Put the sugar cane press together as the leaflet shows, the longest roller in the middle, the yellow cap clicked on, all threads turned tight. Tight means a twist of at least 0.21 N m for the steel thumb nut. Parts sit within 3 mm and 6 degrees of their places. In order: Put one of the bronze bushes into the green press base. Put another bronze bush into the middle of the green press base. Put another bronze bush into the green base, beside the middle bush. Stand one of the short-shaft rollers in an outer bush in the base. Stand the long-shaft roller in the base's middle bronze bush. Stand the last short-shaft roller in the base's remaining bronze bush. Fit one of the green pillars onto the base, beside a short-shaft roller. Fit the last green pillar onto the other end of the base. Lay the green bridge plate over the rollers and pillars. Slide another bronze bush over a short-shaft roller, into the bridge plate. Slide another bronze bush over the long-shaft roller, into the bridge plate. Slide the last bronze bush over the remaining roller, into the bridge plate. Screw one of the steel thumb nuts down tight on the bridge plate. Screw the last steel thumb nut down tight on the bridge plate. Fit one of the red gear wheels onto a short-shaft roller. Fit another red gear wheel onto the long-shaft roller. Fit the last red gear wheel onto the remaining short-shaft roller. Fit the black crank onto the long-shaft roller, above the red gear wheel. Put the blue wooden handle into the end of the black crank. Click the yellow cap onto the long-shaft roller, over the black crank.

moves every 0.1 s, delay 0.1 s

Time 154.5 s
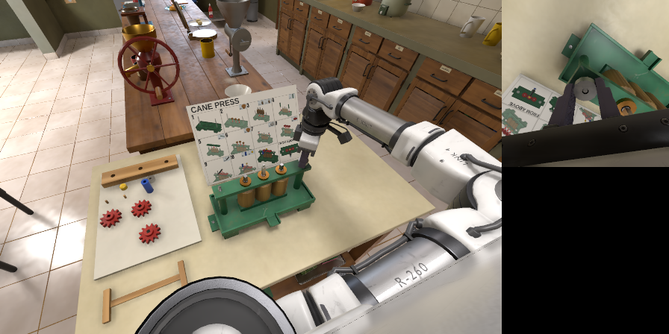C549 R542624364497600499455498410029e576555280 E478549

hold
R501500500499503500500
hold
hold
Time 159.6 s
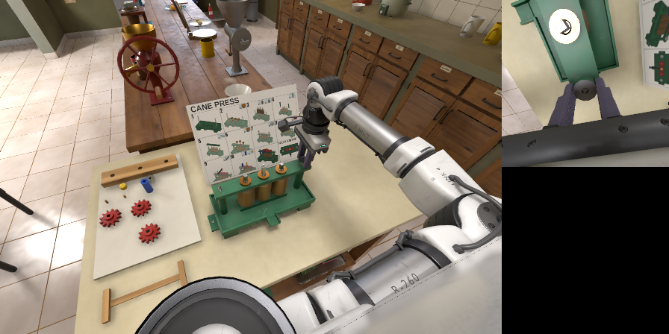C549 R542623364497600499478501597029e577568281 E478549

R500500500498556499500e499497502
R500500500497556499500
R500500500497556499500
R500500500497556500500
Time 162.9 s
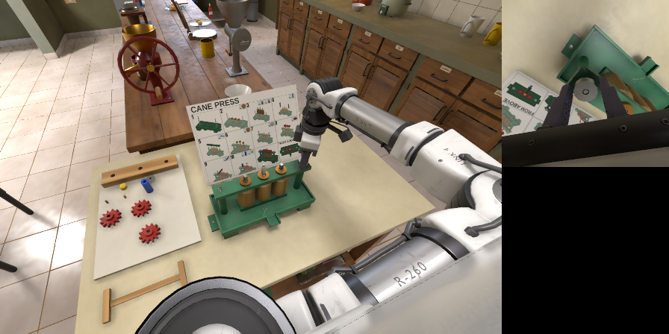C549 R542624364497600498482497402039e576556281 E478549

R500500500502444501500
R500500500502444501500
R500500500502444500500
R501500500502444500500e502512500
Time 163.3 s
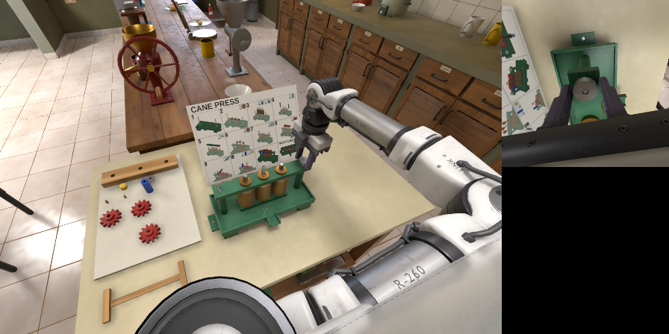C549 R542624364497600498557500418039e576559281 E478549

R500500500501445501500
R500500500501445501500
R500500500501444501500
R500500500502444501500
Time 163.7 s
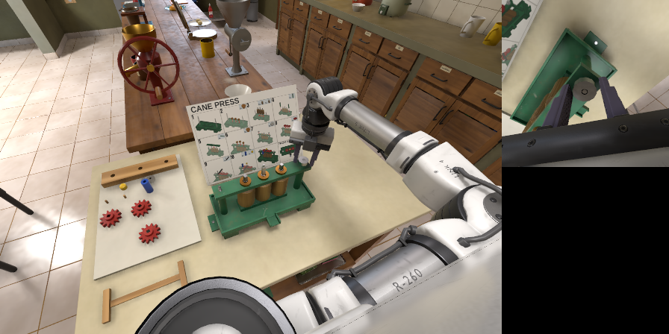C549 R542624364497600498598502481039e577563281 E478549

R500500500502444501500
R500500500502444501500
R500500500501444501500
R500500500501444501500
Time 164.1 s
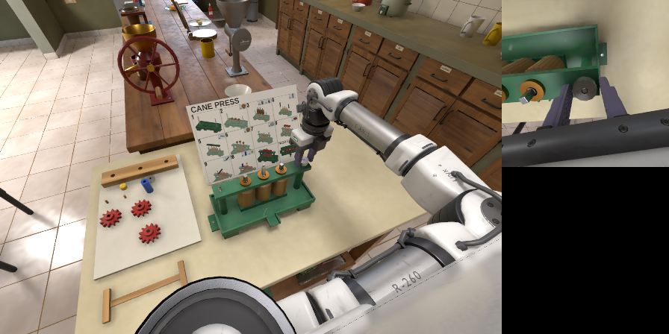C549 R542624364497600498582503557039e577566281 E478549

R500500500502444501500
R500500500502445501500
R500500500502445500500
R500500500501444500500
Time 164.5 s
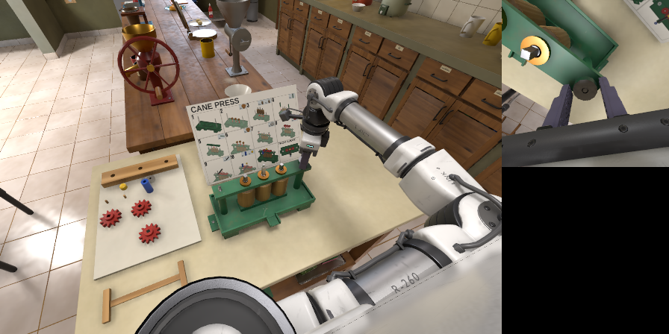C549 R542624364497600498519502598039e577568281 E478549

R500500500501444501500
R500500500501444501500
R500501500501448501500
R500500500501466501500
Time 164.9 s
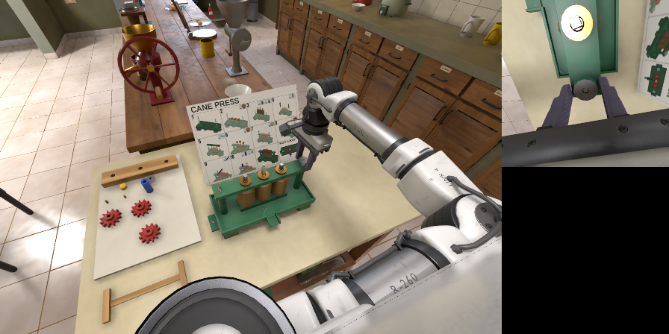C549 R542624364498600498444500583039e577569281 E478549

R500500500
R500500500500498500500
R500500500
R500500500500500500485
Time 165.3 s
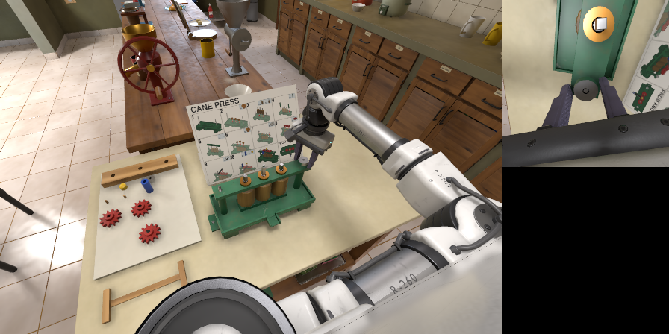C549 R542624364497600498428499569039e577570281 E478549

hold
hold
hold
hold
hold
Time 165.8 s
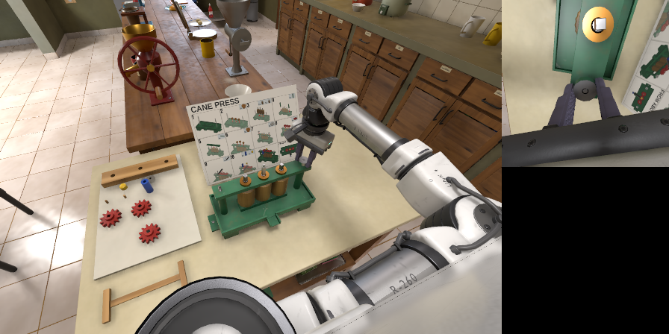C549 R542624364497600498428499569029e578570281 E478549

R501500500500503499500
R501500500499522499494
R501500500499542499500
R501500499498553499500
R501500500498556499500e499498502
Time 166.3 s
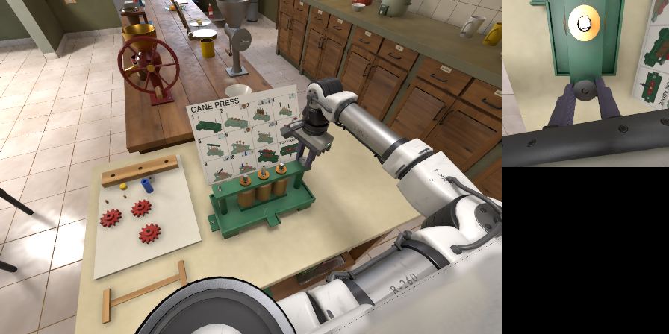C549 R542624364497600499450500587029e578569281 E478549

R501500500498557499500
R501500500498556499500
R501500500497556499500
R501500500497556499500
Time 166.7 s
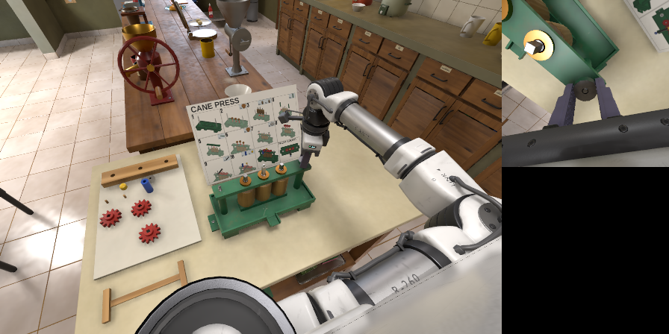C549 R542624364497600499526501597029e578568280 E478549

R500500500497556499500
R500500500498556499500
R501500500498556499500e499495501
R501500500498556500500
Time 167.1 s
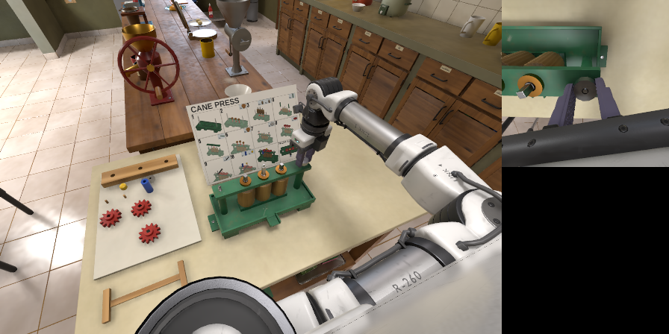C549 R542624364498600499587503550029e577565281 E478549

R501500500498556500500
R501500500498556499500
R501500500498556499500
R501500500498556499500e499495501
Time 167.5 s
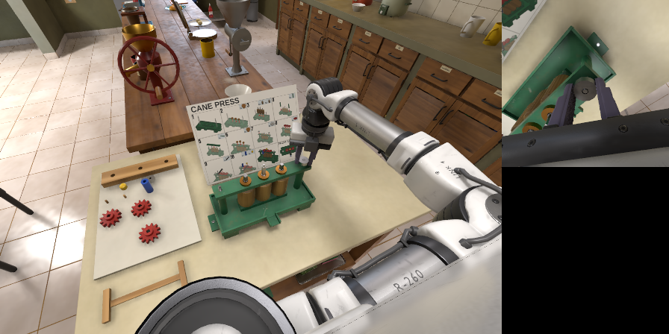C549 R542624363497600499597502474029e577563280 E478549

R501500500498556499500
R501500500498556499500
R501500500498556499500
R501500500498556499500
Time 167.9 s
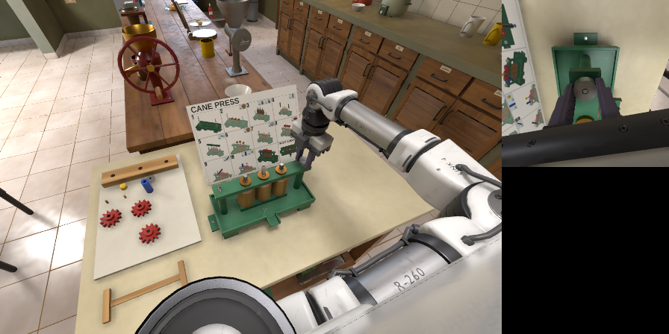C549 R542624364497600499550500413029e577561280 E478549

R501500500497556499500
R501500500497556499500e497492503
R501500500497556499500
R501500500497553499500
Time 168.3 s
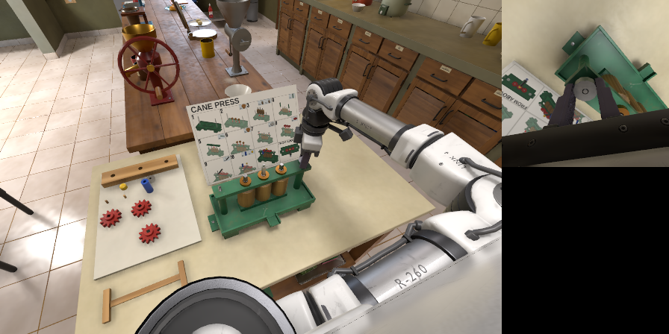C549 R542624364497600499474498403029e576557280 E478549

R501500500498534499500
R501500500498514500500
hold
R501500500499500500500
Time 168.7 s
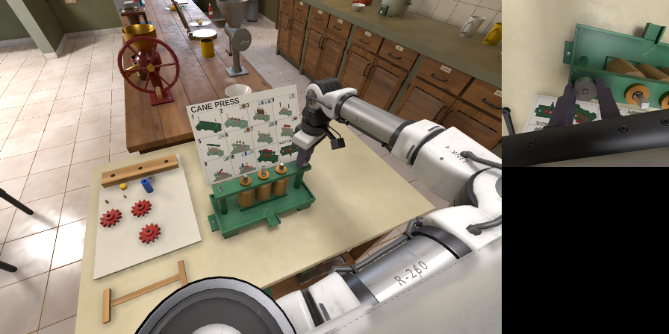C549 R542624364497600499431497428029e575554280 E478549

R501500500499500500510
hold
hold
hold
hold
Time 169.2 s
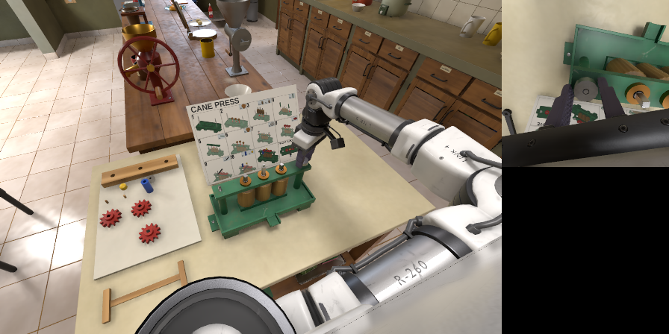C549 R543624364498600498430497429039e575554281 E478549

R499500500500499500500
R499500500500496500500
R500500500501478500500
R500500500501458501500
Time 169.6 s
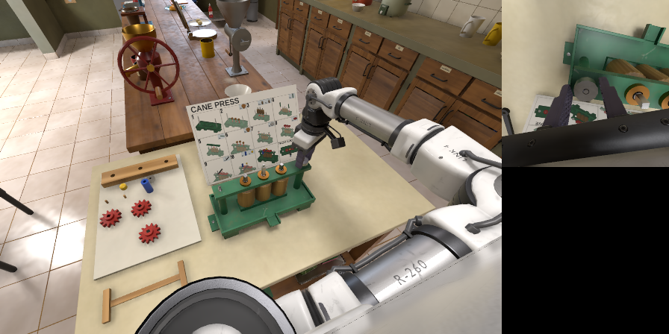C549 R542624364498600498434497425039e575554281 E478549

R500500499501446501500
R500500500501444501500
R500500500502444501500
R500500500502445501500
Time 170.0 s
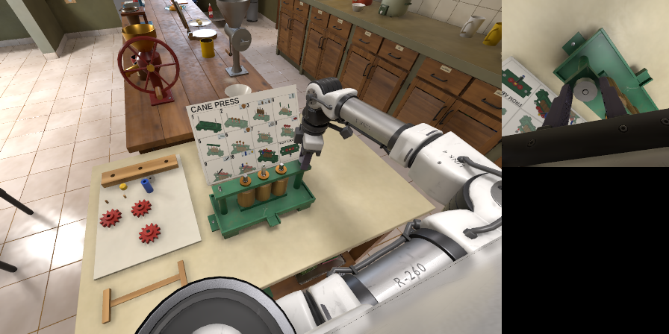C549 R542624364497600498501498400039e576557281 E478549

R500500500502445501500e502511500
R500500500501444500500
R500500500501444500500
R500500500502444501500
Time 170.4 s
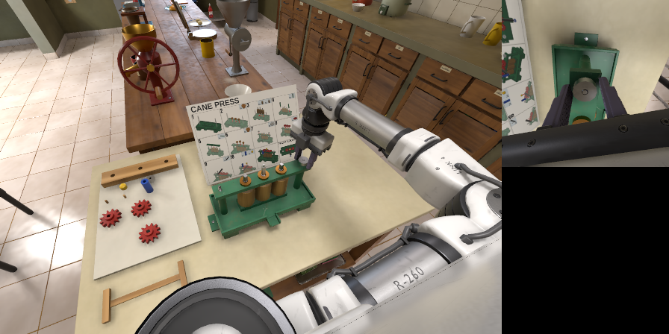C549 R542624364498600498571500430039e577561281 E478549

R501500500502444501500
R501500500501444501500
R500500500501444501500
R499500500501444501500
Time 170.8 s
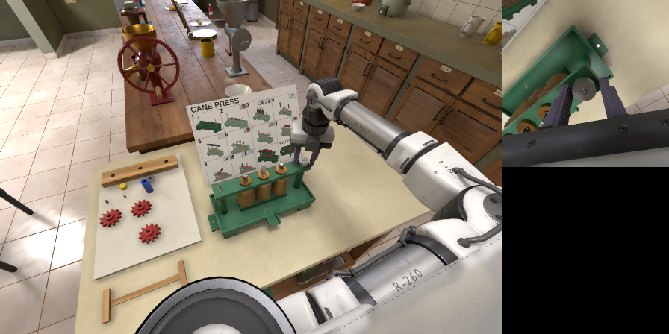C549 R542624364497600498600503501039e577564281 E478549

R500500500502444501500
R500500500502445501500
R500500500502445501500
R500500500501444501500
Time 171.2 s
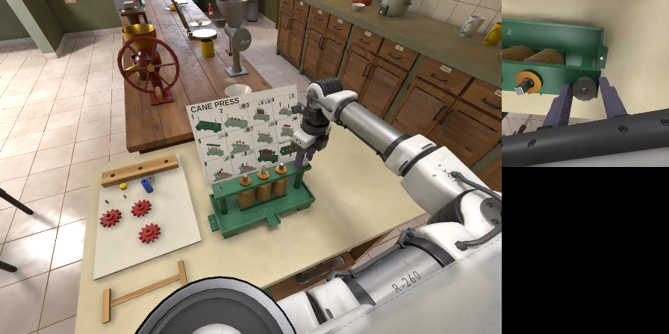C549 R542624364497600498570503571039e577566281 E478549

R500500500501444501500
R500500500501444501500
R500500500502444501500
R500500500502444501500
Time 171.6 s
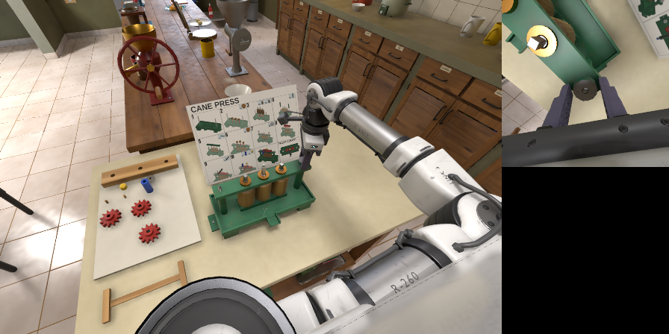C549 R542624364497600498499502600039e577568281 E478549

R500500500502444501500
R500500500501448500500
R500500500501466500500
R500500500
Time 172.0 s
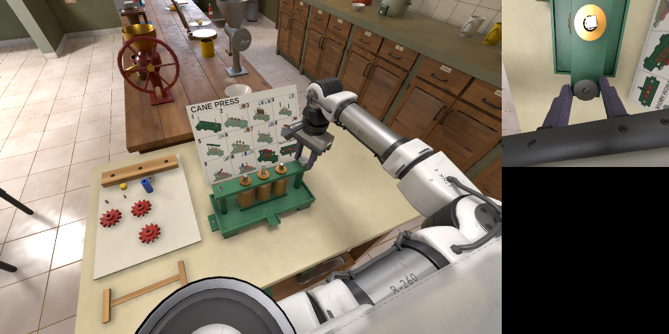C549 R542624364498600498432500573039e577569281 E478549

hold
hold
R500500500500500500485
hold
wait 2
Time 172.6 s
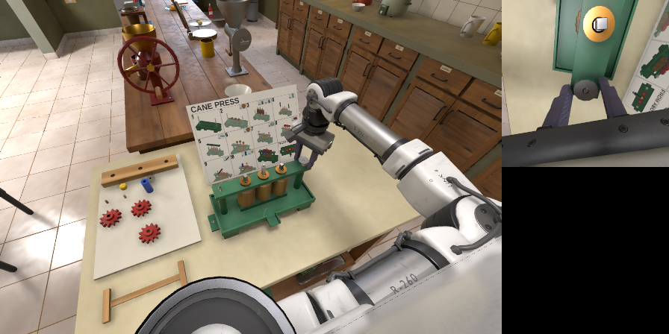C549 R542624364497600498428499569039e578570281 E478549

hold
hold
R501500499499512500500
R501500499499533499494e500500500
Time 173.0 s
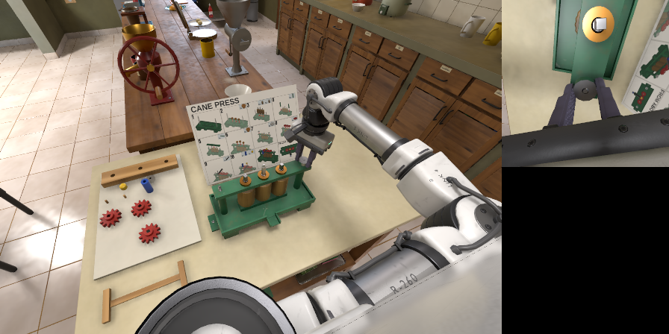C549 R542624364497600498428499569029e578570281 E478549

R501500499498549499500
R500500499498555499500
R500500500498556499500
R500500500498556499500
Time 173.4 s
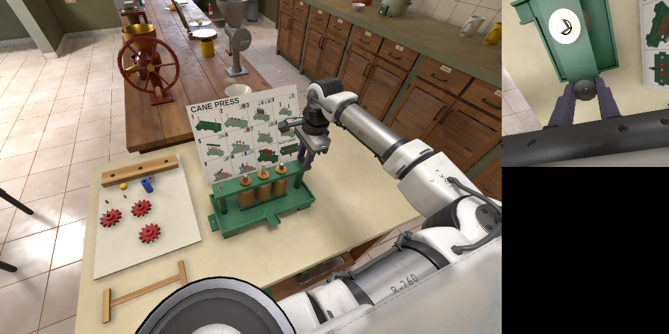C549 R542624364497600499477500597029e578569281 E478549

R501500500497556499500
R501500500497556499500
R500500500497556499500e499497502
R500500500498556499500
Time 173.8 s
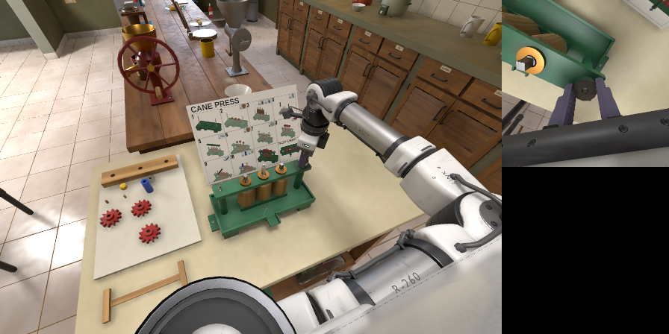C549 R542624364497600499553502585029e578567281 E478549

R500500500498556500500
R501500500498556500500
R501500500498556500500
R501500500498556500500
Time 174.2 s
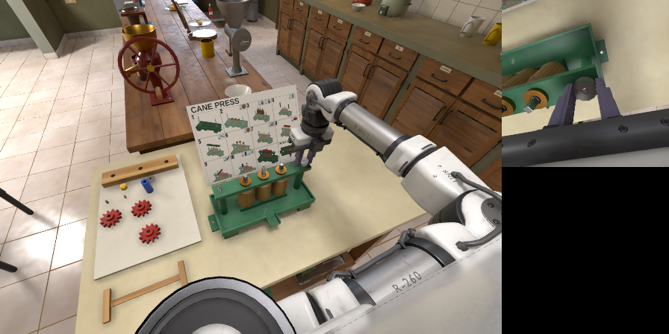C549 R542624364498600499597503523029e577565281 E478549

R501500500498556499500
R501500500498556499500e498495503
R501500500498556499500
R501500500498556499500
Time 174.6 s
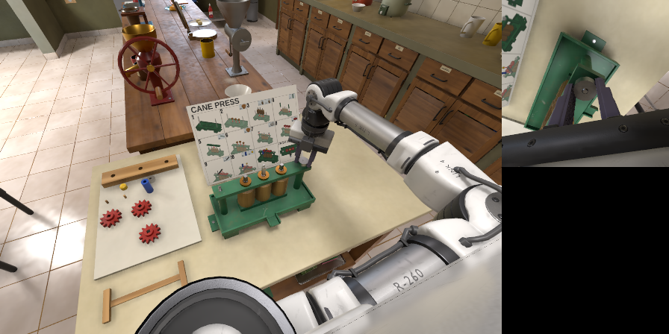C549 R542624363497600499585502447029e577563280 E478549

R501500500498556499500
R501500500498556499500
R501500500497556499500
R501500500497556499500e498492501
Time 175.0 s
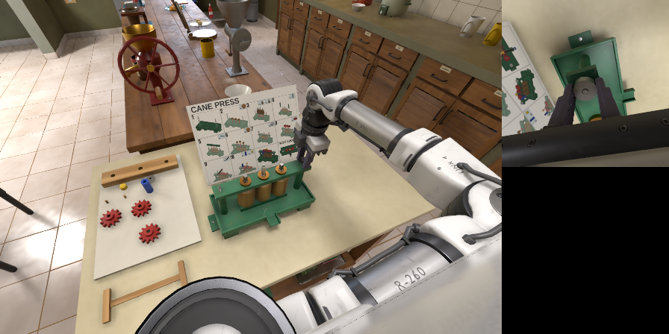C549 R542624364497600499523500403029e577560280 E478549

R501500500497556499500
R501500500497556499500
R501500500497545499500
R501500500498524500500
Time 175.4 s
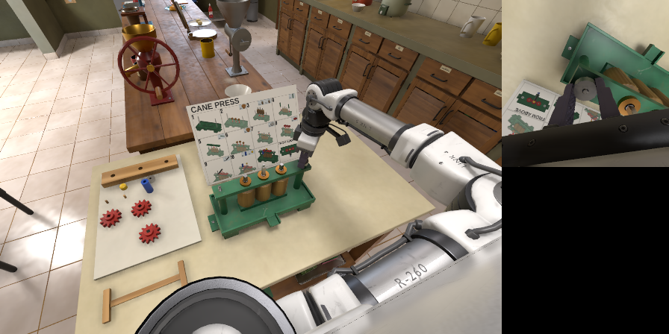C549 R542624364497600499447498415029e576556280 E478549

R501500500499507500500
hold
hold
R501500500499499500510
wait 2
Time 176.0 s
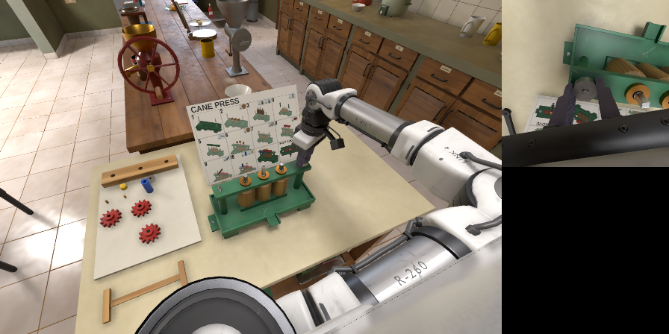C549 R542624364497600499431497428029e575554281 E478549

hold
hold
hold
R500500499500488500500
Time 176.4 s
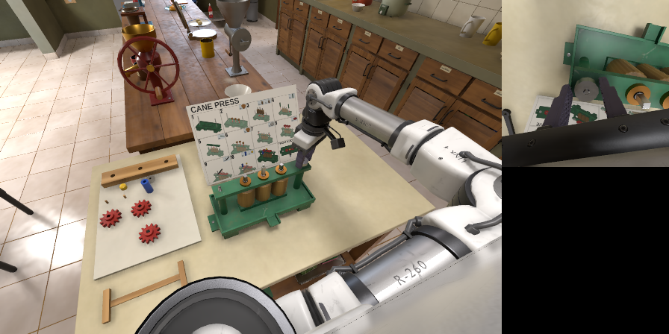C549 R542624364498600498431497428039e575554281 E478549

R500500500501468501500
R500500500501451501500
R500500500502445501500e503514500
R500500500502444501500
